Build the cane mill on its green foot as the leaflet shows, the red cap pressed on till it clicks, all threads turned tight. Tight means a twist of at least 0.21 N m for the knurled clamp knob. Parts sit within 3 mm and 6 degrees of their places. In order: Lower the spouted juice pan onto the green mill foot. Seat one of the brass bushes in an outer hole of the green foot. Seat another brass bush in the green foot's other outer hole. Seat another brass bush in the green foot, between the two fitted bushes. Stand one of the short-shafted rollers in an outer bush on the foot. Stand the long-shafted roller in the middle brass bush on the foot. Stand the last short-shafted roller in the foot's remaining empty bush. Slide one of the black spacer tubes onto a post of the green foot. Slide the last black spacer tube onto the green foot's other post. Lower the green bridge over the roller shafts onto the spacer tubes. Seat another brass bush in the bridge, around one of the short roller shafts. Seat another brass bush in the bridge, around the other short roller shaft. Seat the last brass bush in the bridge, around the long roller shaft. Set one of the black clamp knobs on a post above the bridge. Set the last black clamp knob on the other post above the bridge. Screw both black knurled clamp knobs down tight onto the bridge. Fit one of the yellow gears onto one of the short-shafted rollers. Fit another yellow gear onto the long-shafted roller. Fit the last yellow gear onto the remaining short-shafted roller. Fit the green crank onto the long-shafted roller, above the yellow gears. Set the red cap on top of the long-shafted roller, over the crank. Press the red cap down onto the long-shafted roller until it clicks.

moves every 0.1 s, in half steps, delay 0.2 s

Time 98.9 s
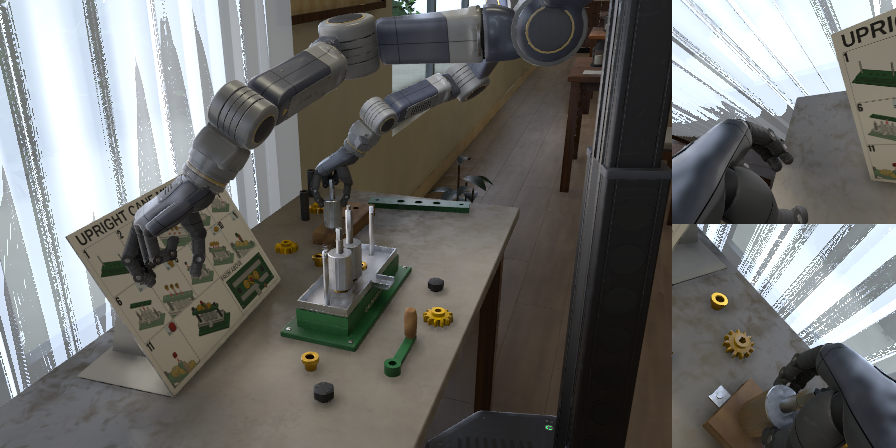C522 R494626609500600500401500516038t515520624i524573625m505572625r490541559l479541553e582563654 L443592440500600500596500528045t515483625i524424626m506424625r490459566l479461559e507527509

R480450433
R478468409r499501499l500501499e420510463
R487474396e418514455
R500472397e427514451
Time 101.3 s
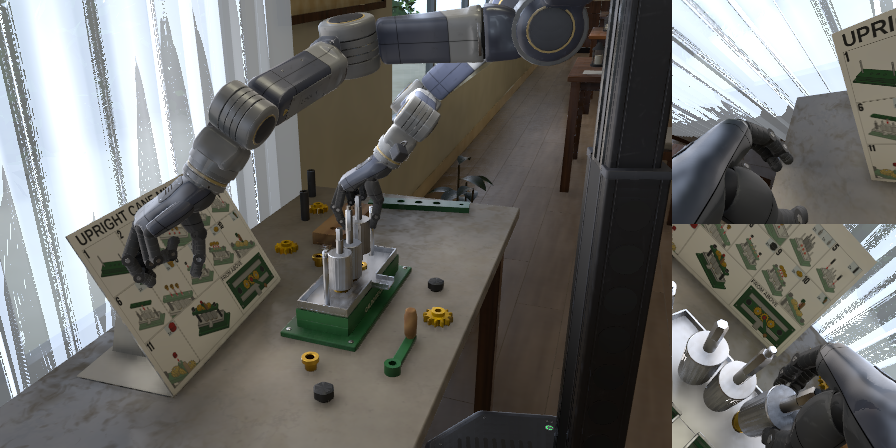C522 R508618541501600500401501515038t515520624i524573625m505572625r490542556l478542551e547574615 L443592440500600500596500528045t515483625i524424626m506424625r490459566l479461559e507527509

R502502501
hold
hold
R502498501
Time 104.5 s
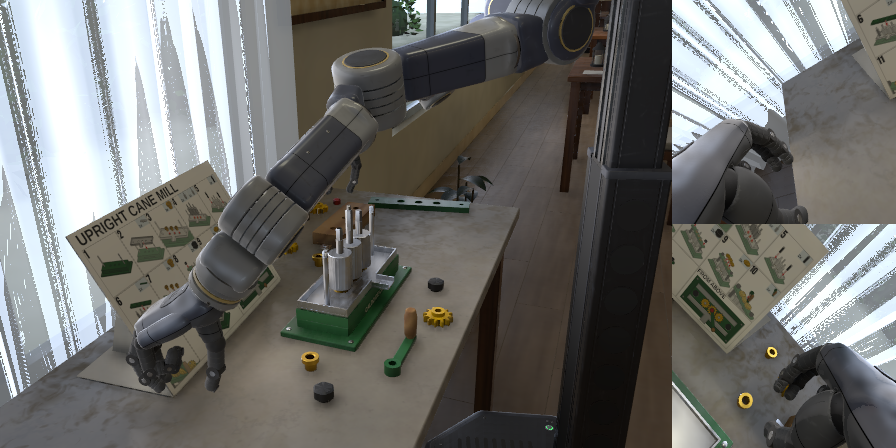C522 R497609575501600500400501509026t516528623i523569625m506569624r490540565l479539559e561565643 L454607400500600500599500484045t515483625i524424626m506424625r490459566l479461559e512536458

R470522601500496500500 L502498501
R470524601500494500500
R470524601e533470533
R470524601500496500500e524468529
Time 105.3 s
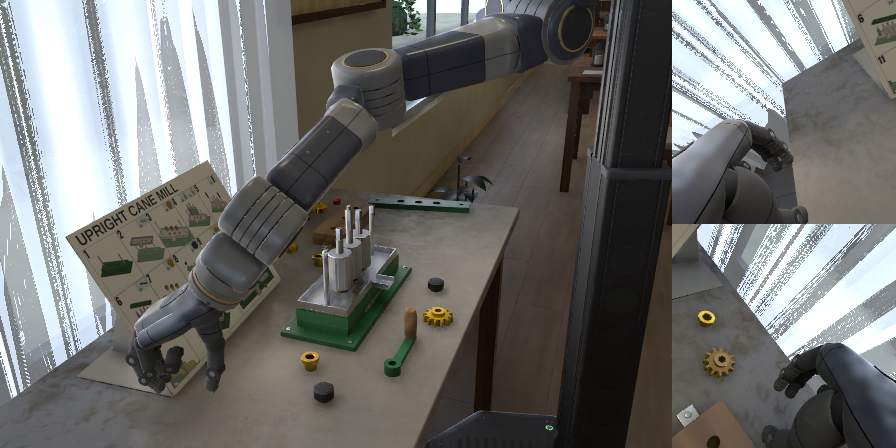C522 R484620617501600500400501503036t515521625i524572626m506573625r490540566l479539560e576555657 L454607400500600500599500485045t515483625i524424626m506424625r490459566l479461559e512536458

R472524598500494500500
R473522588
R478516574501496502500
R488510549
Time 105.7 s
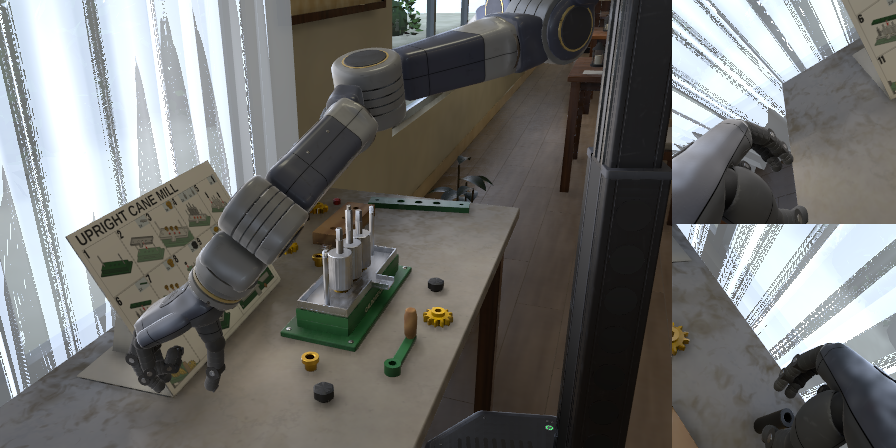C522 R477625639501600499400501499036t515521625i524572626m506573625r490540566l479539560e576549659 L454607400500600500599500485045t515483625i524424626m506424625r490459566l479461559e512536458

R497504519
R501500502
Re492494500
hold
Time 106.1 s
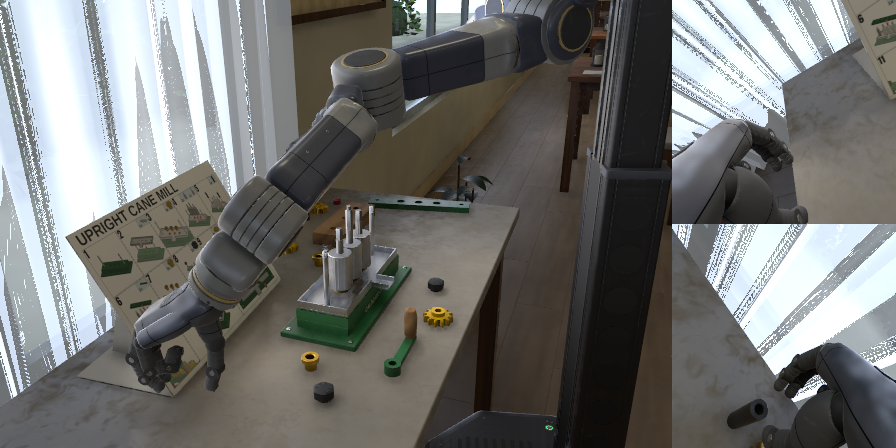C522 R474627647500600499400500498036t515521625i524572626m506573625r490540566l479539560e574550659 L454607400500600500599500485045t515483625i524424626m506424625r490459566l479461559e512536458

hold
hold
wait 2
L504498501
hold
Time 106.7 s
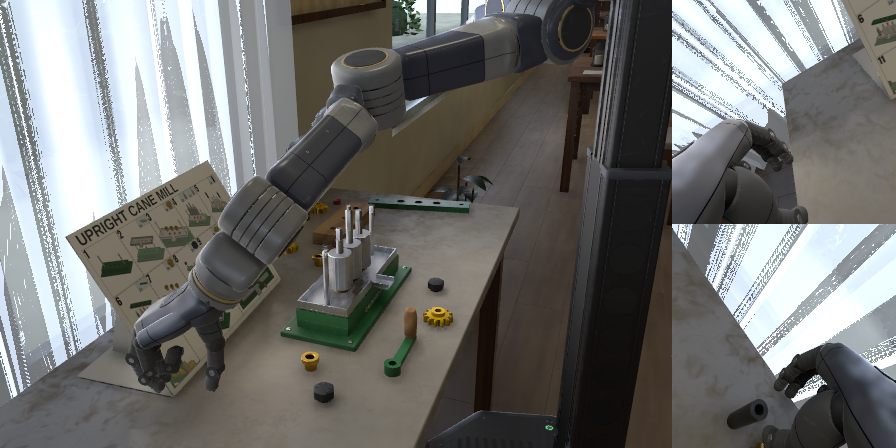C522 R474627647500600500400500497036t515521625i524572626m506573625r490540566l479539560e573549659 L454607400500600500599500485045t515483625i524424626m506424625r490459566l479461559e512536458

hold
hold
R504512491
R504524482 L502498501
R504528484
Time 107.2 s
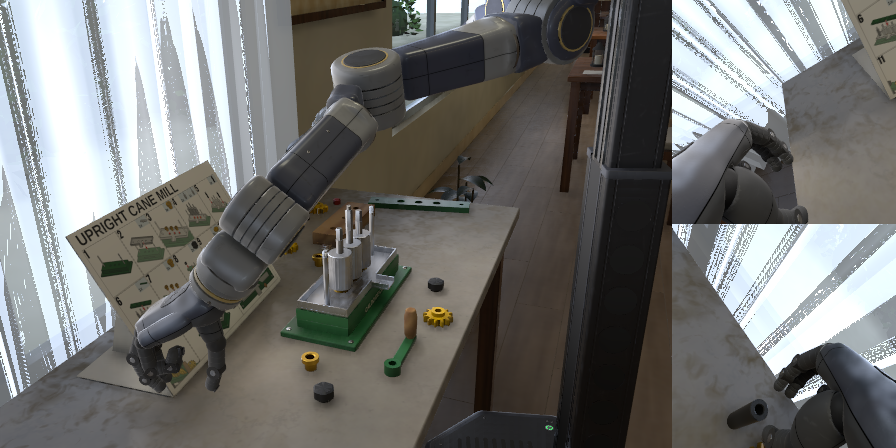C522 R474627647500600500400500498036t515521625i524572626m506573625r490540566l479539560e573549659 L455607400500600500599500485045t515483625i524424626m506424625r490459566l479461559e512536459

R505526495t500506500i500495500m500496500
R504524499t500514500i500487500m500488500
R502522499i500487500m500488500
R502512499t500508500i500493500m500489500
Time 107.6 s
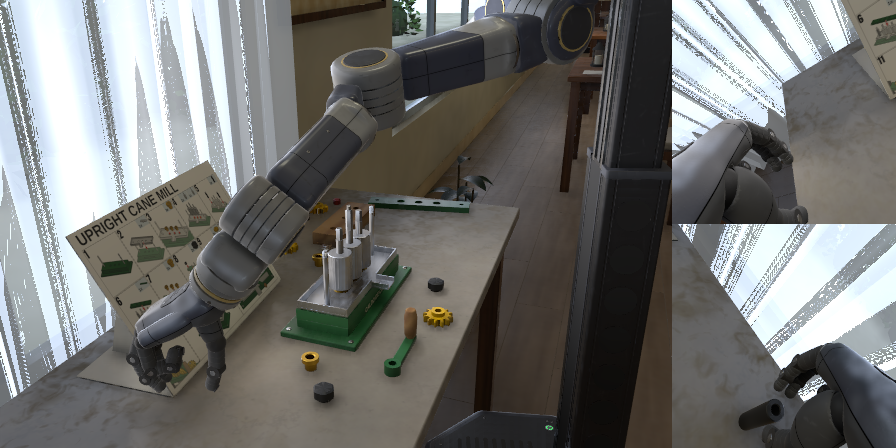C522 R475633644500600499400500498035t515522625i524572626m506572625r490540566l479539560e573552657 L455607400500600500599500485045t515483625i524424626m506424625r490459566l479461559e512536459

Rt500501499i500497499m500499500 L502498501
Rt501509497i499495498m500498498r500500499l500500499
Rt501516495i499492497m500496497r500500497l500500497
Rt502520494i498491497m499493497l501500497
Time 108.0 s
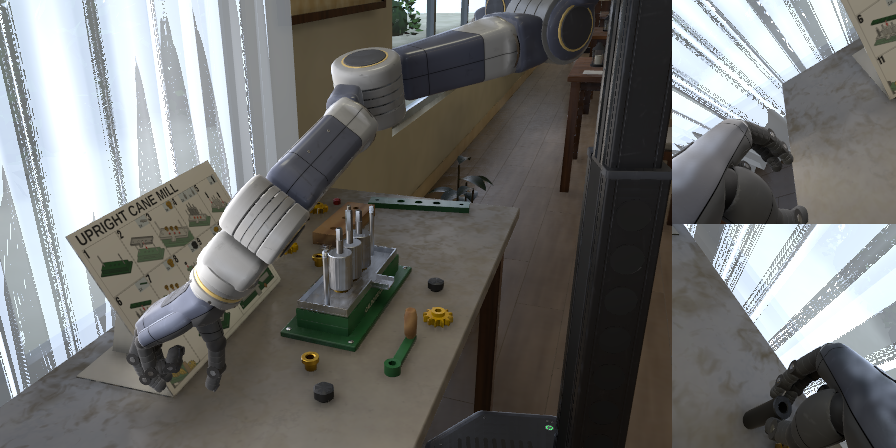C522 R475636644500600500400500497018t515529625i524562626m507562626r490540566l479539560e572554656 L455607400500600500599500485045t515483625i524424626m506424625r490459566l479461559e512536459

Rr500500497
R504496499i498491497r500500497l501501497
R504476491
R504454474i499490497r500500497e499474513
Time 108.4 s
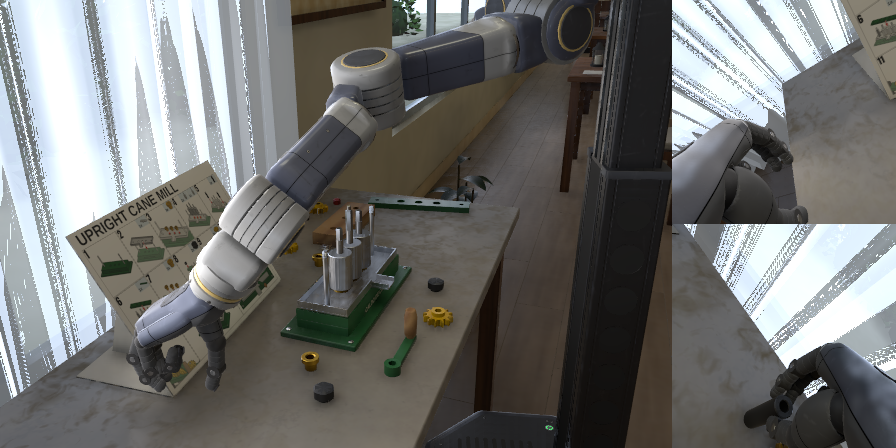C522 R475636644500600500400500498016t515531624i524562626m506562625r490540563l479539557e572554656 L455607400500600500599500485045t515483625i524424626m506424625r490459566l479461559e512536459

R508450444502502499500r500500497l500500498
R513456416
R514460403500500500500i498490497m500493497r500501497l500500498
R514462401
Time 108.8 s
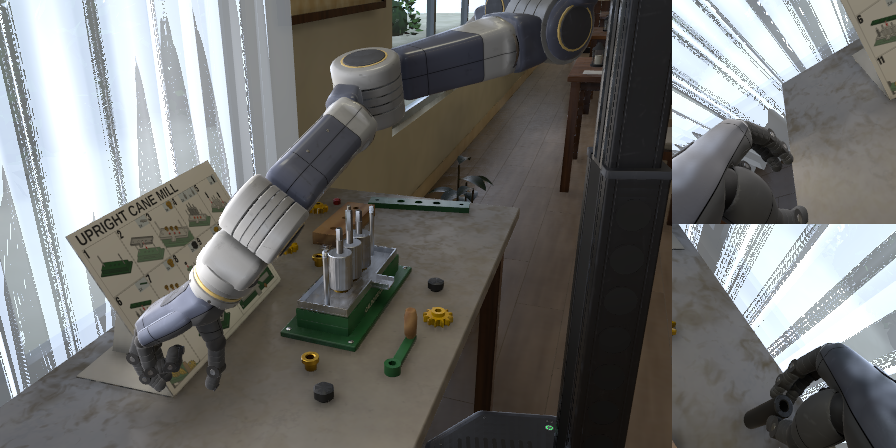C522 R476629638500600500400500498015t515532624i525562626m506562625r490540560l479540554e573550658 L455607400500600500599500485045t515483625i524424626m506424625r490459566l479461559e512536459

R514464401e478510487
R516464401r499501499l500501499e471508485
R516462401e466510482
R516464401e459510476
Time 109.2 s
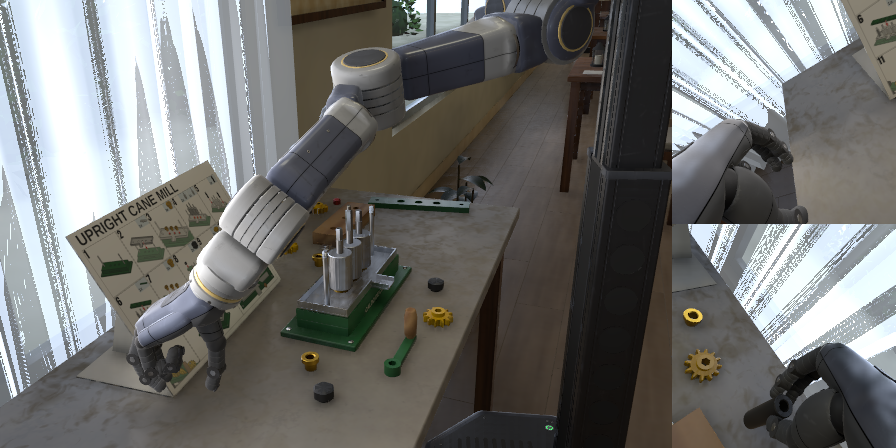C522 R478619614500600500400500498015t515532624i524562626m506562625r490541557l479540552e570553656 L455607400500600500599500485045t515483625i524424626m506424625r490459566l479461559e512536459

R514464401r500501499l500501499e451508471
R514464401e446506467
R514464401e442506461
R516464401e439502456
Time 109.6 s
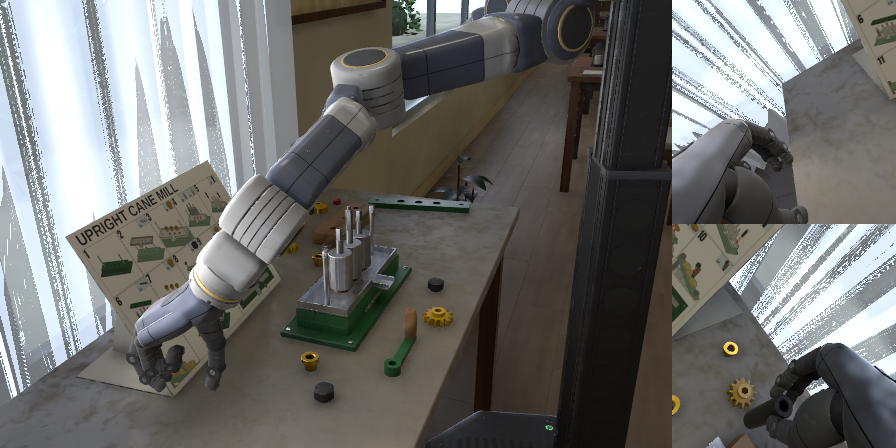C522 R481612592500600500400500498015t515531624i524562626m506562625r490542556l478542551e560555650 L455607400500600500599500485045t515483625i524424626m506424625r490459566l479461559e512536459

R516462403e435498451
R514462403e435496442
R514464403e436494436
R516464403e439492431
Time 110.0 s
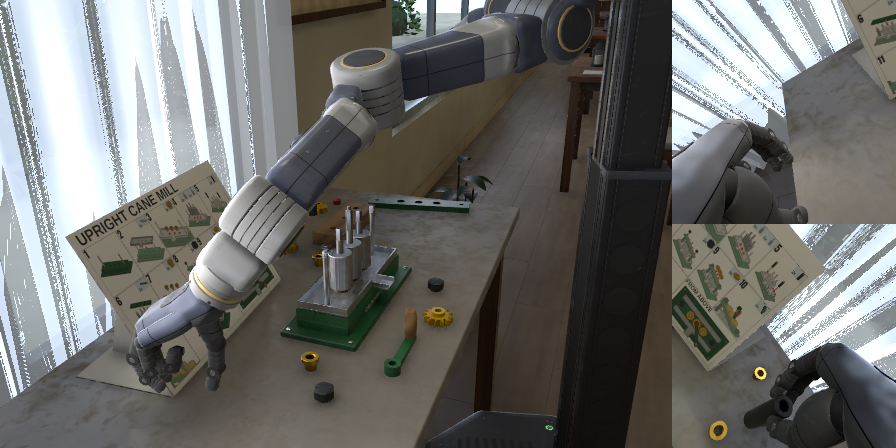C522 R484604570500600500400500498015t515531624i524562626m506562625r490542556l478542551e546555639 L455607400500600500599500485045t515483625i524424626m506424625r490459566l479461559e512536459

R516464403e441488424
R514462403e444484420
R514462403e451482414
R516464403e456478410
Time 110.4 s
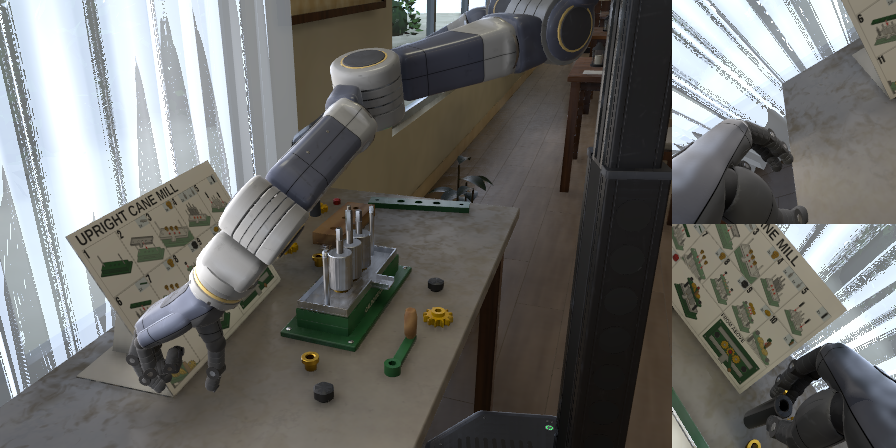C522 R487597551500600500400500498015t515532624i524562626m506562625r490542556l478542551e536553627 L455607400500600500599500485045t515483625i524424626m506424625r490459566l479461559e512536459

R516468403e463478406
R516476401e473482404
R516492401e483486403
R515504405e493492409
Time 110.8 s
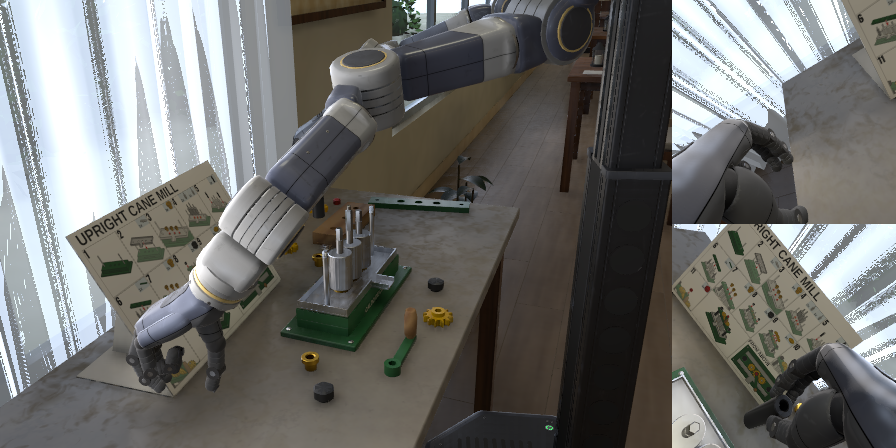C522 R490589526500600501400500498015t515532624i524562626m506562625r490542556l478542551e525548602 L455607400500600500599500485045t515483625i524424626m506424625r490459566l479461559e512536459

R513512424e499496426
R509514448
R506508476
Ri497489496r500501500
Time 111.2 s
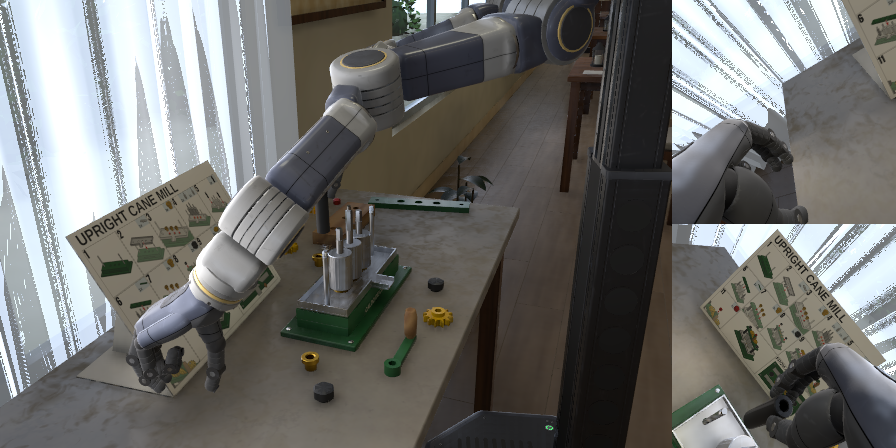C522 R492590509501600501400501498015t515532624i524562626m506562625r490542556l478542551e524546588 L455607400500600500599500485045t515483625i524424626m506424625r490459566l479461559e512536459

hold
hold
R502500501
hold
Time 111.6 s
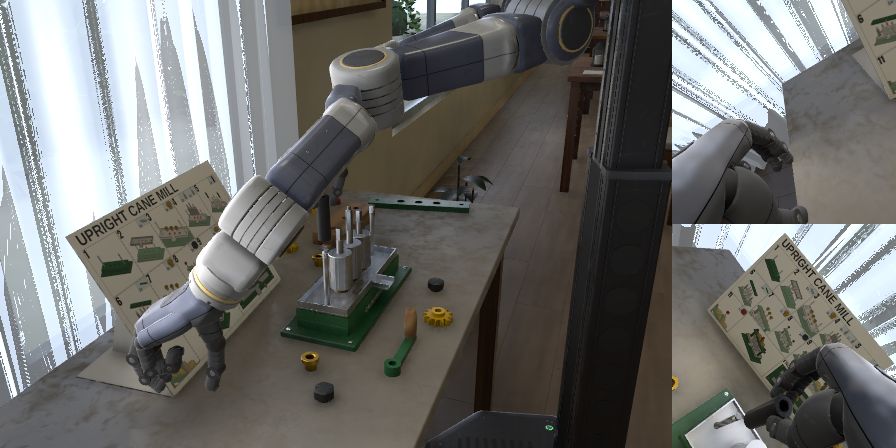C522 R492591505500600500400500498015t515531624i523562626m506562625r490543556l478542551e525546585 L455607400500600500599500485045t515483625i524424626m506424625r490459566l479461559e511536459

R503502495498500501500
R503508487496500501500
R504514484
R503516489
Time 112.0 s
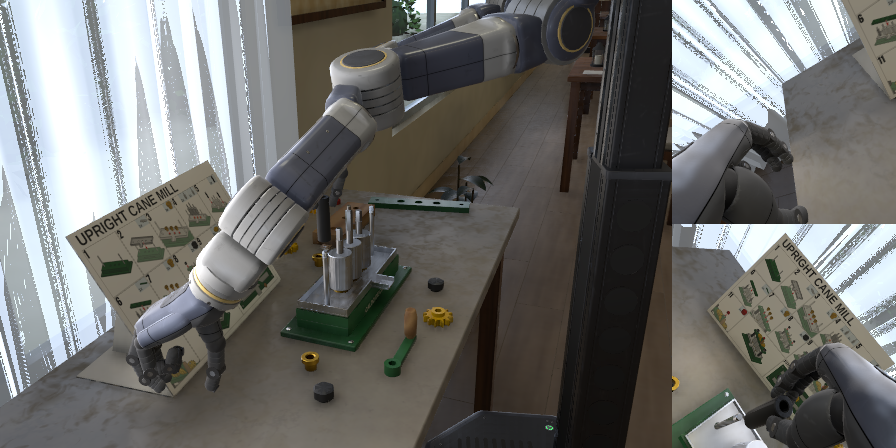C522 R492592504500600499400500498015t515531625i523562626m506562625r490543556l478542551e525547584 L455607400500600500599500485045t515483625i524424626m506424625r490459566l479461559e512536459

R503514497
R502514501
R502512501
hold
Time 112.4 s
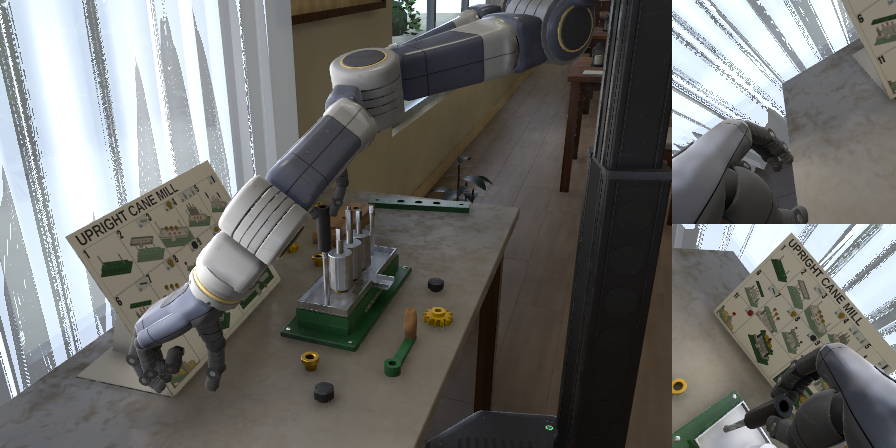C522 R493595502500600499400500498015t515531625i523562626m506562625r490543556l478542551e526549582 L455607400500600500599500485045t515483625i524424626m506424625r490459566l479461559e512536459

hold
hold
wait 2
R503498503
hold
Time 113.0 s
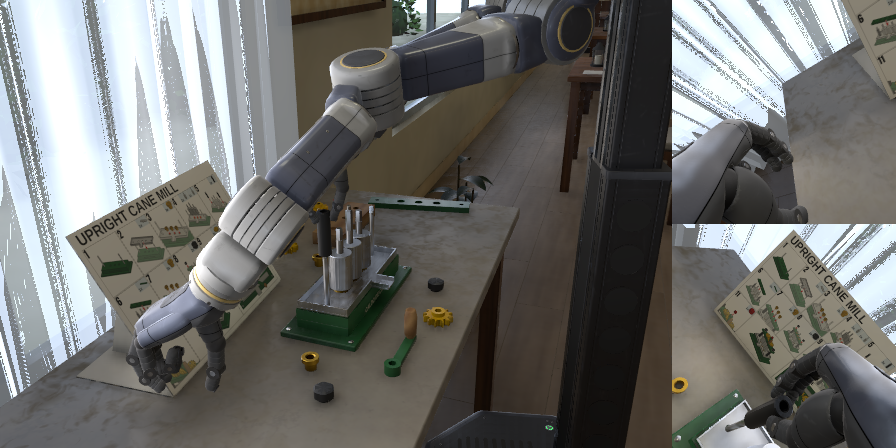C522 R492596502500600499400500498015t515531625i523562626m506562625r490543556l478542551e526549582 L455607400500600500599500485045t515483625i524424626m506424625r490459566l479461559e512536459

R503498503
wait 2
R502522501
R502546501e506516500
R502560501e510520499
R502564501e512524499
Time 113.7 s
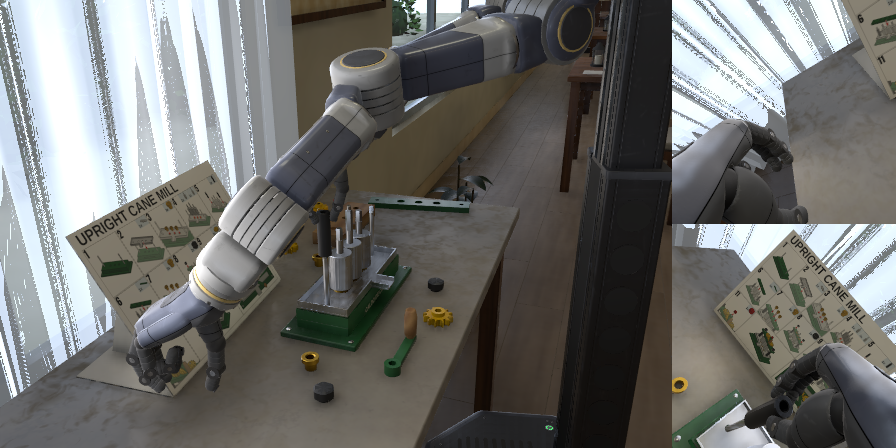C522 R492598502500600499400500498015t515531625i523562626m506562625r490543556l478542551e526550582 L455607400500600500599500485045t515483625i524424626m506424625r490459566l479461559e512536459

R503566503e514526496
R503564503e514526496
R502552501e513520495
R502538501t501513496i499492498m500495498e509514496
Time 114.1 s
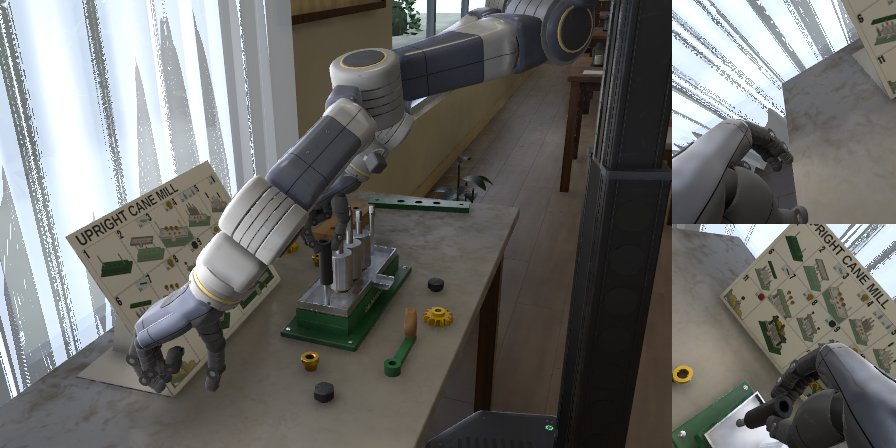C522 R493613502500600499400500498015t515531625i523562626m506562625r490543556l478542551e529555582 L455607400500600500599500485045t515483625i524424626m506424625r490459566l479461559e512536459

R502526501t500505499i500497499m500498499e505508497
R503516503t500499500i500501500m500501500
R502508501t500498500i500502500m500502500
Rt500497500i499503500m500503500
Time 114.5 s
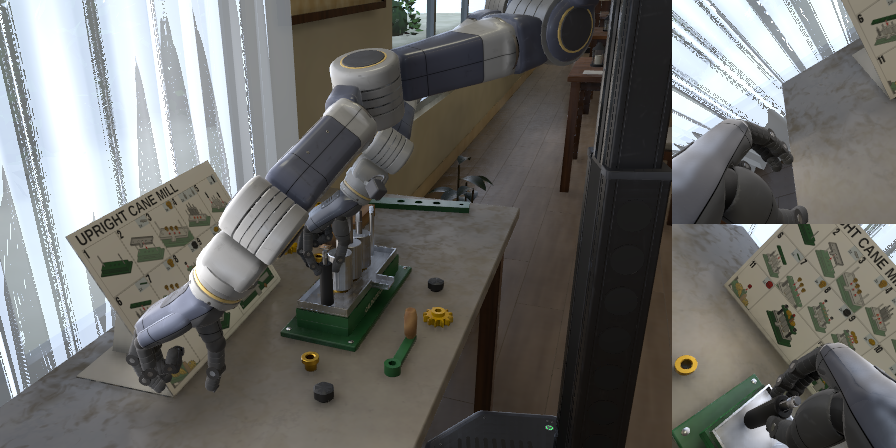C522 R492623502500600499400500498017t515531625i524562626m506563625r490543556l478542551e531559581 L455607400500600500599500485045t515483625i524424626m506424625r490459566l479461559e511536459

Rt500496500i499504500m500504500
Rt500495500i500506500m500506500r500498504l500498504
Rt500497499i501504499m500503500r500499503l500499503
Rr500498507l501498506
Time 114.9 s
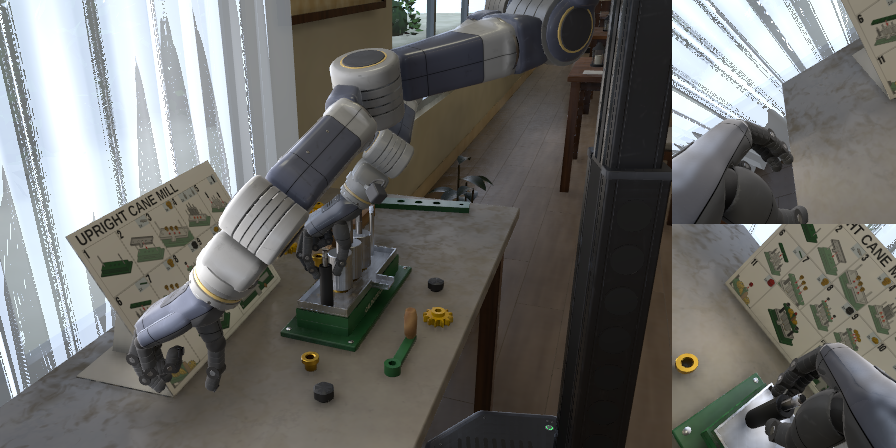C522 R492623502500600499400500498023t515528625i523565626m506566625r490543556l478542551e531559581 L455607400500600500599500485045t515483625i524424626m506424625r490459566l479461559e511536459

R503488503t501500500r500500504
R503464503r500500504l500500503
R501438504t500496500i500504500m501504500r500500502l500500502
R501418510t500496500r500500502l500500502e483470513
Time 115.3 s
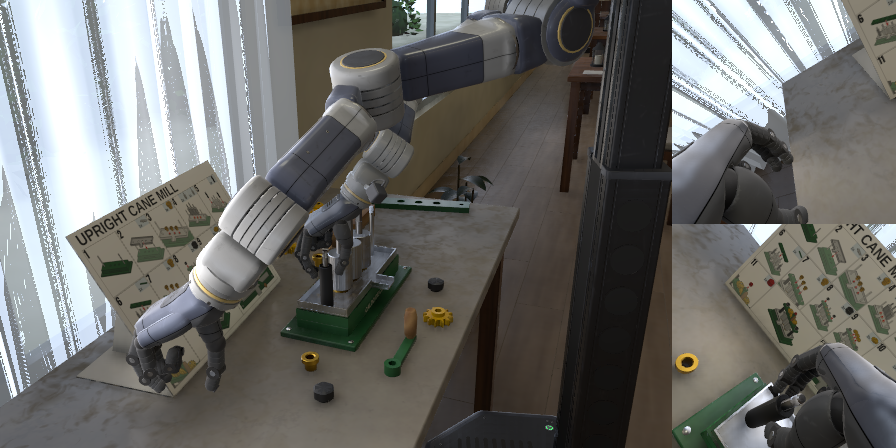C522 R493622502500600499400500498029t515525624i524569625m506569625r490541563l479539557e530558582 L455607400500600500599500485045t515483625i524424626m506424625r490459566l479461559e511536459

R499412529500504500500e480468526
R499428560500508500500r500500502e484478550
R496446586500512500500r500499501l501500501e493492570
R495460600500514500500r500499501e500496579
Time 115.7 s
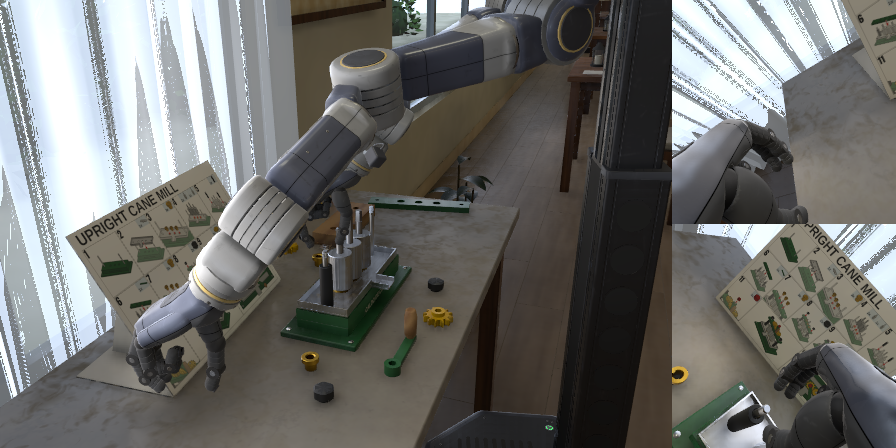C522 R492607505500600498400500499036t515521624i524573625m507572625r490541565l478539559e528554585 L455607400500600500599500485045t515483625i524424626m506424625r490459566l479461559e511536459

R496470604500514500500e507500581
R496484604500514500500e515504581
R496498604502514499500e523510581
R494510605502512499500e529512581
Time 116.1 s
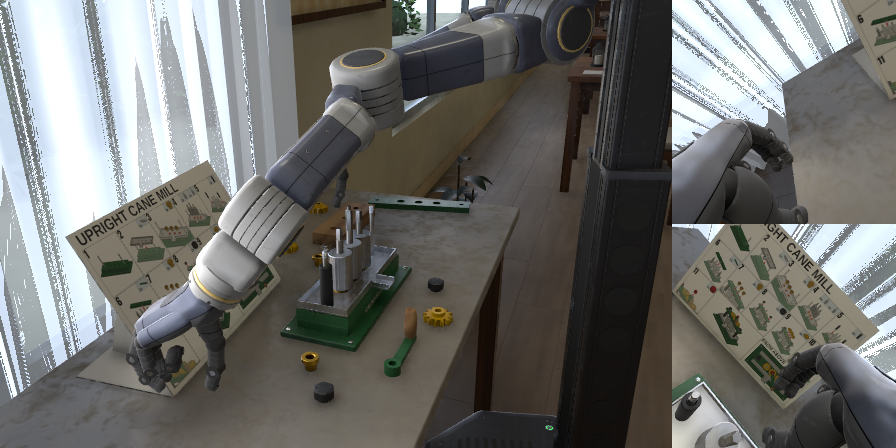C522 R491597528499600498401499510037t515521624i524573625m507573625r490540566l479539560e528553607 L455607400500600500599500485045t515483625i524424626m506424625r490459566l479461559e512536459

R494516605502512499500e537512579
R495518607500514500500e542510576
R494520605500514500500e548510572
R494520605502514499500e551508567
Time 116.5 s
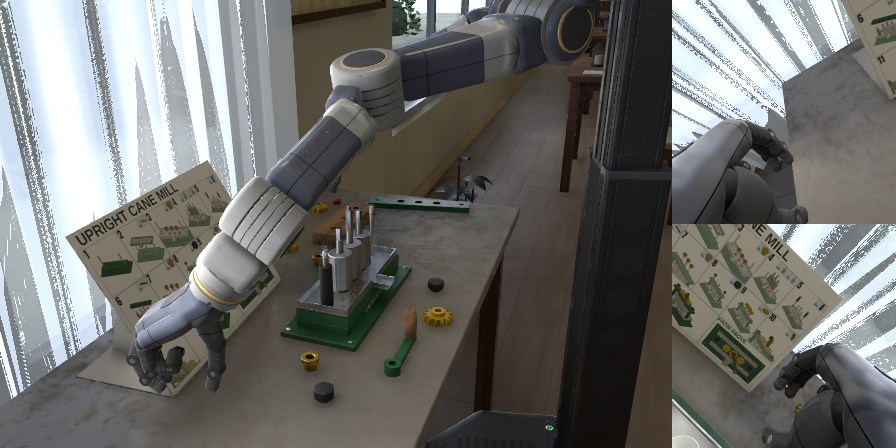C522 R489599551499600499402499520037t515521624i524573625m507573625r490540566l479539560e537556625 L455607400500600500599500485045t515483625i524424626m506424625r490459566l479461559e512536459

R496518604502514499500e554504564
R496520604500514500500e557504562
R494520605500514500500e558502555
R494520605500514500500e558498549
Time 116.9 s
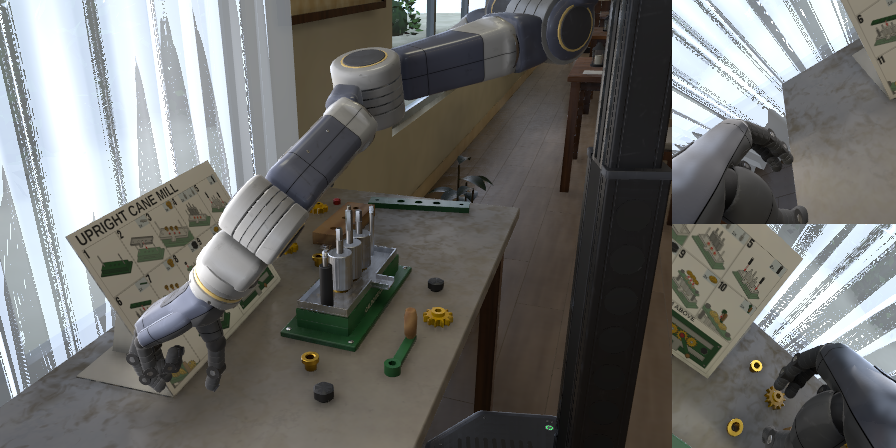C522 R488603571499600499404499529037t515521624i524573625m507573625r490540566l479539560e546557636 L455607400500600500599500485045t515483625i524424626m506424625r490459566l479461559e512536459

R494518605500514500500e557496543
R495518607500514500500e555496537
R497520606502514499500e552496534 L502498501
R496520604502514499500e546494527
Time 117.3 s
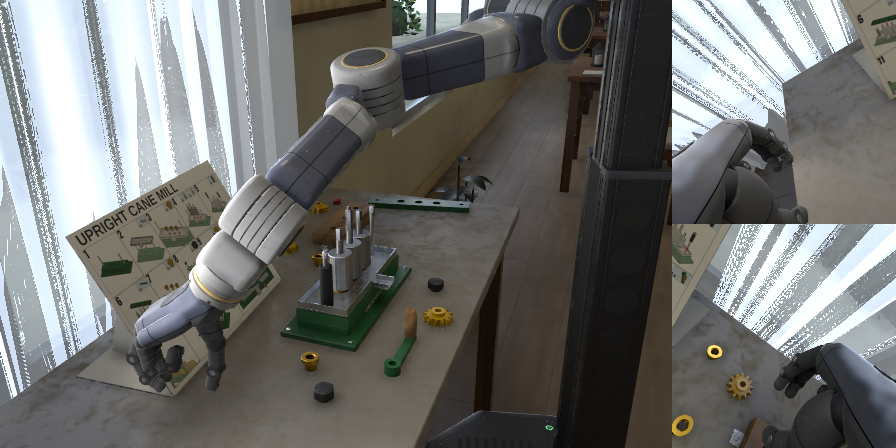C522 R486608597499600499408500540037t515521624i524573625m507573625r490540566l479539560e562557650 L455607400500600500599500485045t515483625i524424626m506424625r490459566l479461559e512536459

R494520605500514500500e543494524
R494518605500514500500e540494519
R494518605500512500500e535494516
R494518605501512502500e530494513
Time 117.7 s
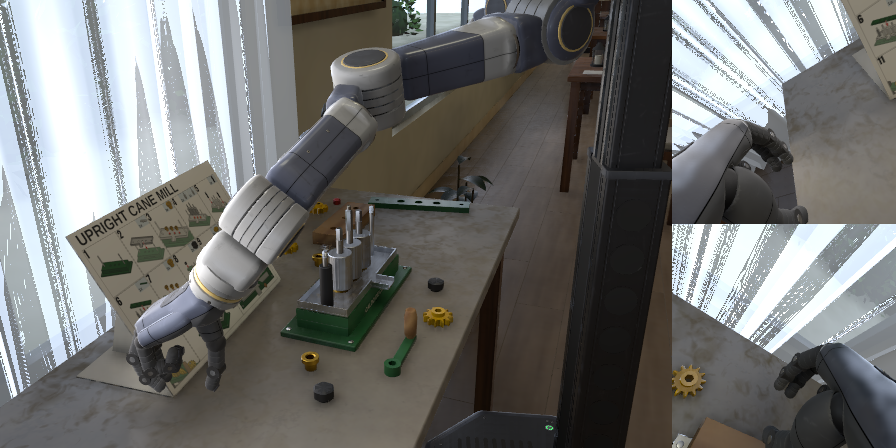C522 R484613620500600499413500550037t515521624i524573625m507573625r490540566l479539560e573556655 L455607400500600500599500485045t515483625i524424626m506424625r490459566l479461559e512536459

R496520604501514502500e521494509
R496520604502514499500e514494507
R494520605502514499500e507496504
R494518603500514500500e503496503
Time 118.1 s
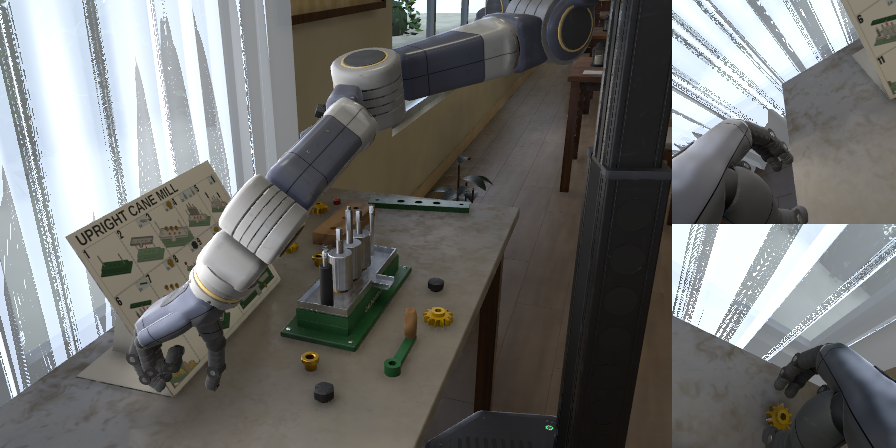C522 R483617643499600499419500558037t515521624i524573625m507573625r490540566l479539560e578554658 L455607400500600500599500485045t515483625i524424626m506424625r490459566l479461559e512536459

R494518603501514502500e496496501
R496518602501514502500e490494501
R496518602500514500500e483494498
R494518603500514500500e474496494
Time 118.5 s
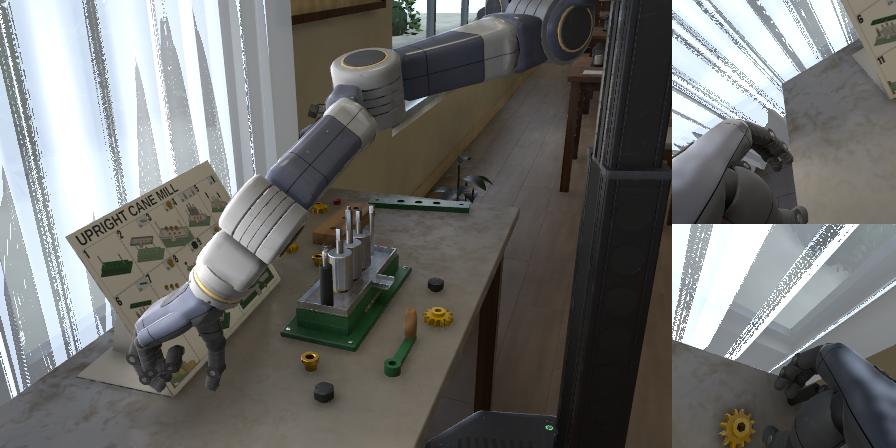C522 R481622666500600500425500566037t515521624i524573625m507573625r490540566l479539560e578553659 L455607400500600500599500485045t515483625i524424626m506424625r490459566l479461559e512536459

R494518597502514501500e469496492
R497516583502512501500
R499510560500508500500
R501504529
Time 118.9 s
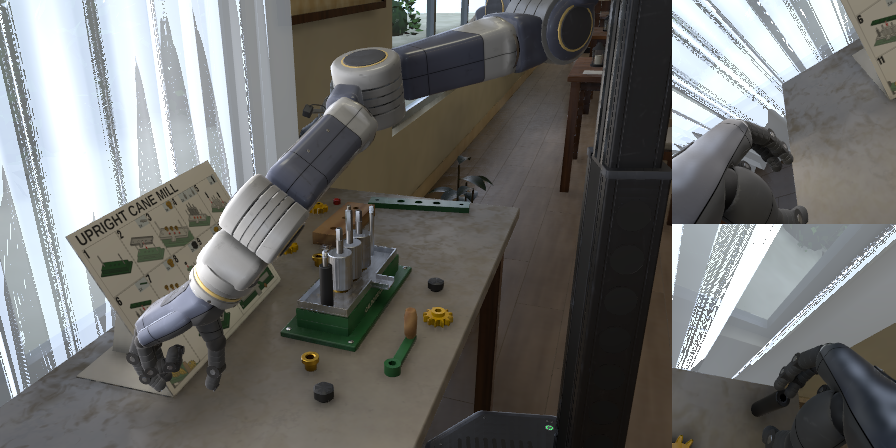C522 R480626685500600500432500573037t515521624i524573625m507573625r490540566l479539560e574552658 L455607400500600500599500485045t515483625i524424626m506424625r490459566l479461559e512536459

hold
R502498499
hold
hold
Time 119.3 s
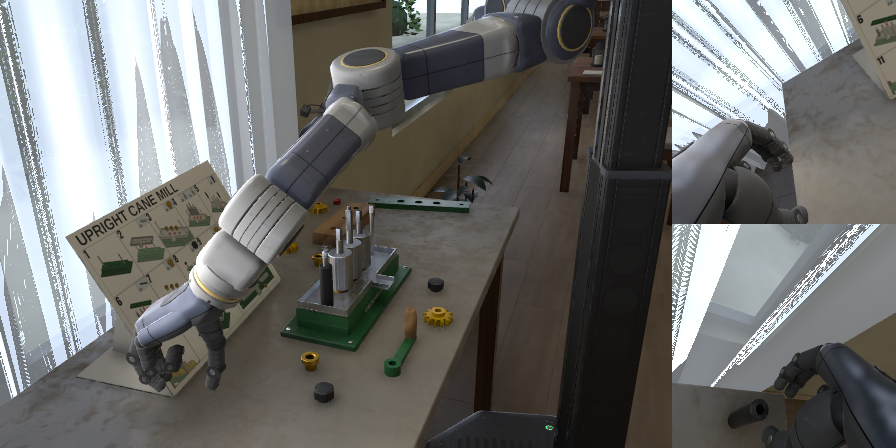C522 R479627694500600499434500575037t515521624i524573625m507573625r490540566l479539560e571552657 L455607400500600500599500485045t515483625i524424626m506424625r490459566l479461559e512536459

hold
hold
R501500498
hold
R503500497
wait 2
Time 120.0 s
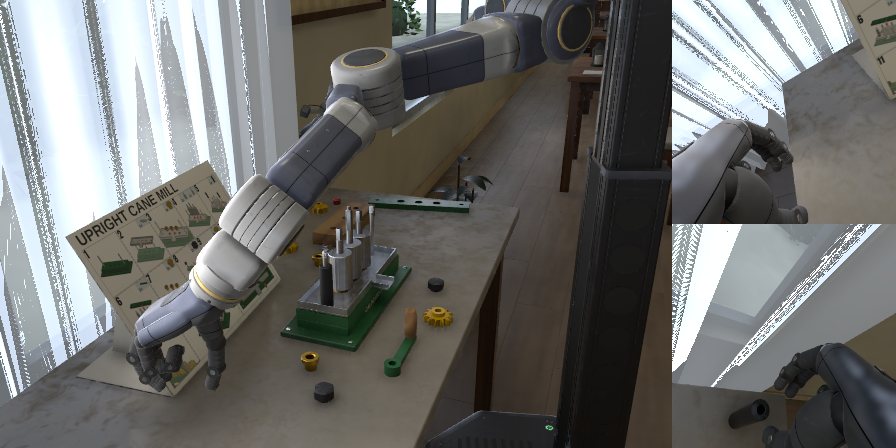C522 R479627693500600500434500575037t515521624i524573625m507573625r490540566l479539560e571552656 L455607400500600500599500485045t515483625i524424626m506424625r490459566l479461559e512536459

R497512495
R491524490
R492528492
R497524497502500501500t500504500i500497500m500496500
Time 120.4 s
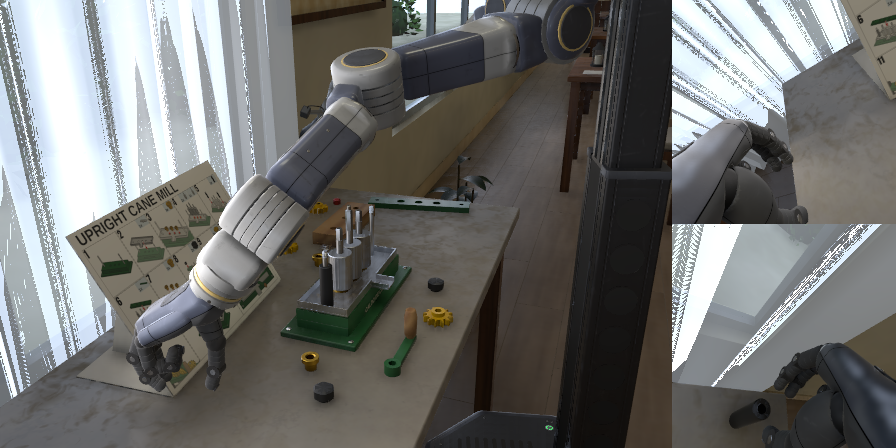C522 R479628693500600500434500575037t515521624i524573625m507573625r490540566l479539560e570553656 L455607400500600500599500485045t515483625i524424626m506424625r490459566l479461559e512536459

R501522498t500512500i500489500m500488500
R504520499500500500500t500512500
R502512501t500511500i500489500m500489500
Rt500501499i499501500m499500499
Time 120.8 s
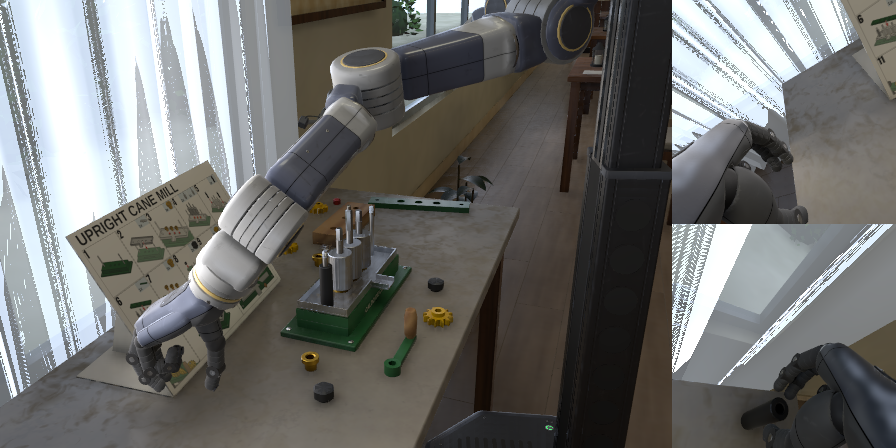C522 R477635692500600500434499575030t515524624i524570625m507569625r490540566l479539560e567555653 L454607400500600500599500485045t515483625i524424626m506424625r490459566l479461559e512536459

Rt501508497i499499499m499498498r500500498l500500498
Rt502515495i499497498m499496497r500500497
Rt502515495i499494498m500494497l500500497
Rt501514496i499492498m500492498r500500497
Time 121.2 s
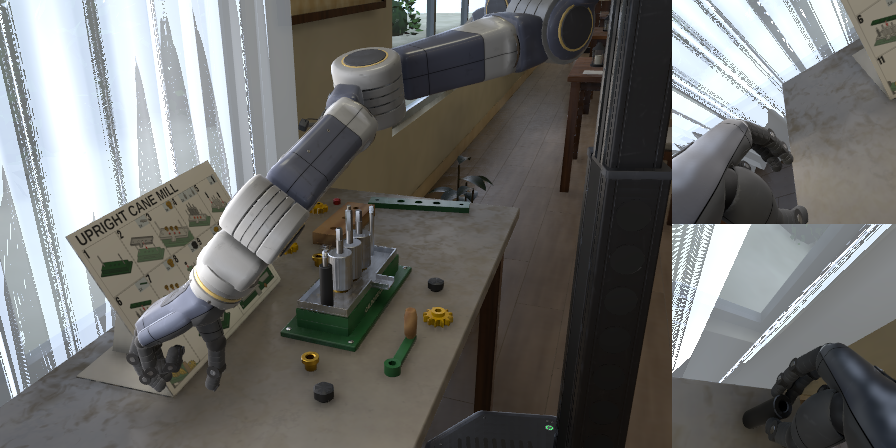C522 R478636692500600500434500575019t515530624i524564625m506563625r490540566l479539559e566556653 L455607400500600500599500485045t515483625i524424626m506424625r490459566l479461559e512536459

R503494497t500509498i499494499m500494499r500500497l501500498
R507474486500498500500t500508498m500495499l501501498
R509454473500492500500i499495499m500495498r500500497l501501498e529480523
R518452444500484500500l500500498e546482527
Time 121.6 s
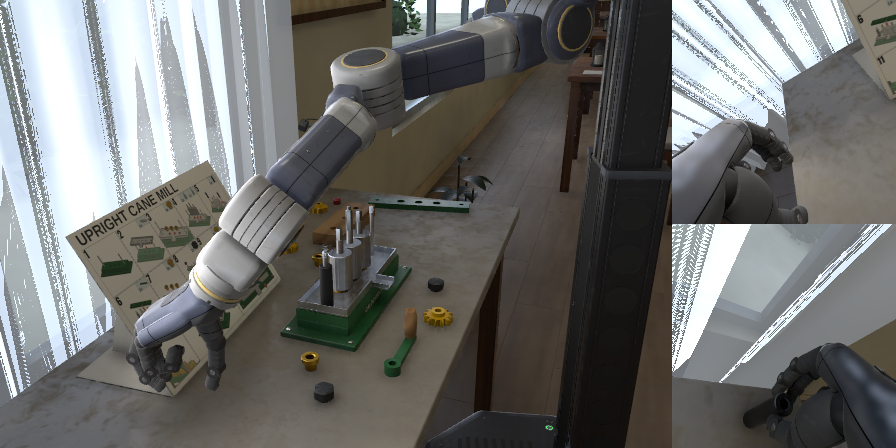C522 R478635691500600500434500575016t515531624i524564625m506562625r490540561l479540556e568555654 L455607400500600500599500485045t515483625i524424626m506424625r490459566l479461559e512536459

R527460412500478500500t501511497r500500497l500500498e553494521
R530466399500474500500t501512496i499494498m500494497l500500498e554498515
R531468397498472501500t501514496i499493498r499501498l500501498e544498511
R529470397498472501500t501515495m500493497e537498509
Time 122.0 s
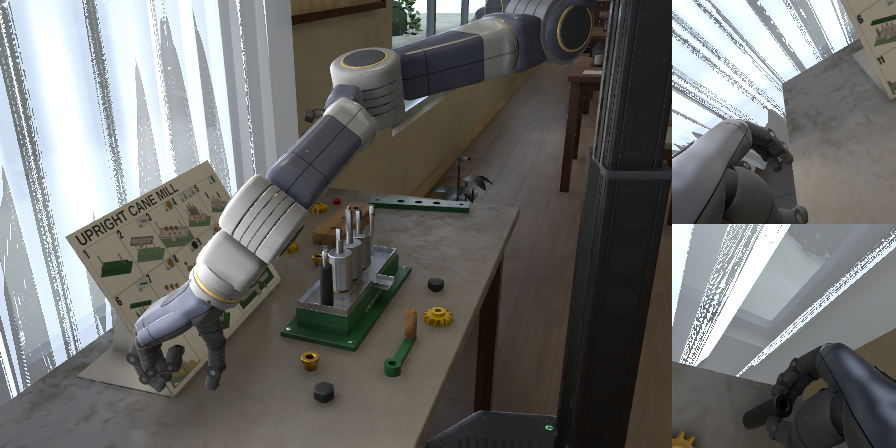C522 R481627680500600501426499568017t515531624i524563625m506562625r491540559l479540554e577553658 L455607400500600500599500485045t515483625i524424626m506424625r490459566l479461559e512536459

R530470399499472498500l500501499e529496507
R530470399499472498500r500501499l500501499e522494505
R530468399500472500500e516492504
R529468397498474501500e509494504
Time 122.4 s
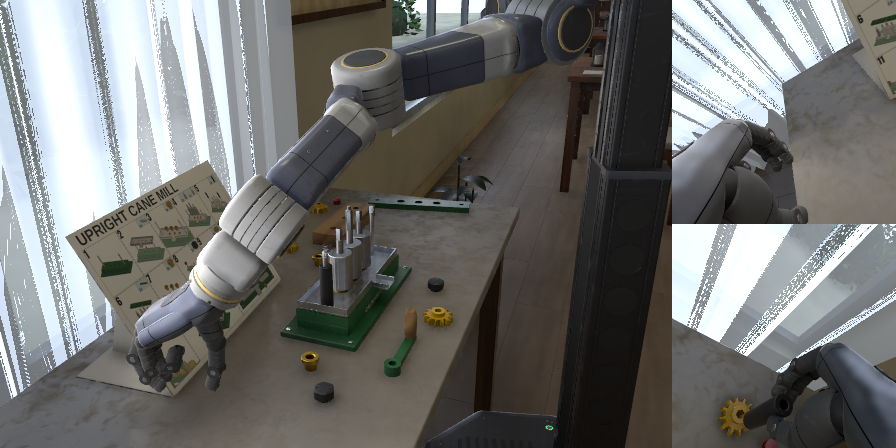C522 R488619655500600501413499549016t515532624i524563625m506562625r490541557l478541552e588553660 L455607400500600500599500485045t515483625i524424626m506424625r490459566l479461559e512536459

R530470399498474499500t501514496r500502499e501494504
R530470399499472498500e495494503
R530470399500472500500e488494501
R530468399500474500500e482494501
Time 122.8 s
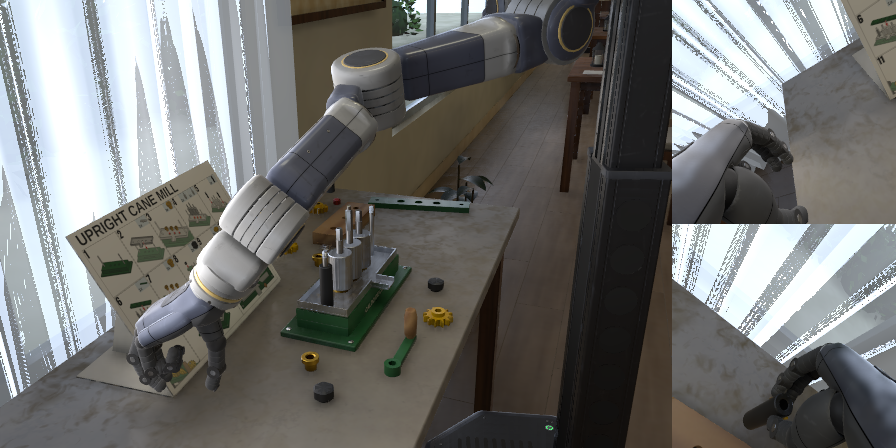C522 R494613632500600500405500530016t515532624i524563625m506562625r490542556l478542551e589551661 L455607400500600500599500485045t515483625i524424626m506424625r490459566l479461559e512536459

R530468399500474500500e475498498
R530470399498472499500e466498496
R530470399498472499500e459498494
R530468401500474500500e450500490
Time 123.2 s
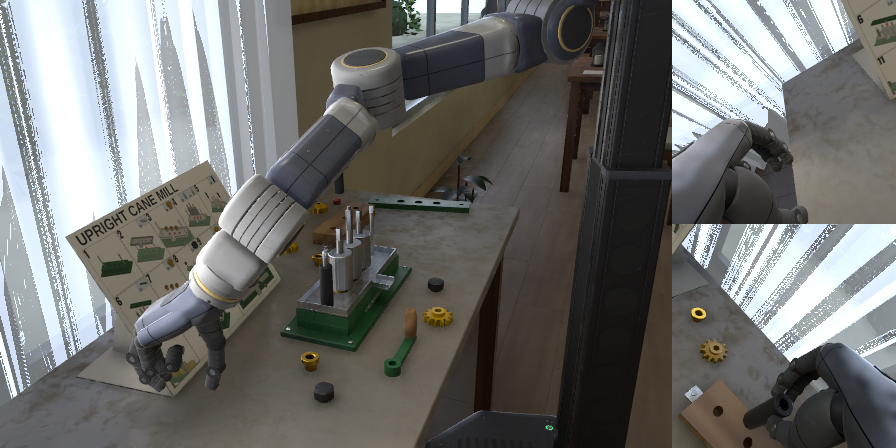C522 R500606610499600501401499510016t515532624i524563625m506562625r490543556l478542551e585551661 L455607400500600500599500485045t515483625i524424626m506424625r490459566l479461559e512536459

R530468401500474500500e443502486
R530470399500472500500e435502480
R530470399500472500500e429502473
R530470401498474501500e425502466
